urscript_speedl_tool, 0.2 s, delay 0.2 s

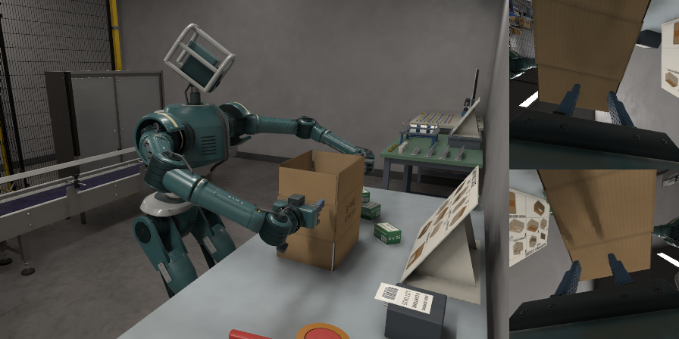R 152 354 975, 50 0 87, -87 0 50, 50. L 339 356 1296, -49 1 -87, 87 -1 -49, 50. Base. Camera 577, 0 26 97, 100 0 0

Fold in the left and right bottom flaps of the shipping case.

speedl(in_tool([-0.086, -0.001, 0.000, 0.00, 0.00, 0.00]), a=5) # right
rq_move(139) # right
speedl(in_tool([-0.086, 0.001, 0.001, 0.00, 0.00, 0.00]), a=5) # left
rq_move(139) # left
set_base([0.000, 0.000, 0.00])
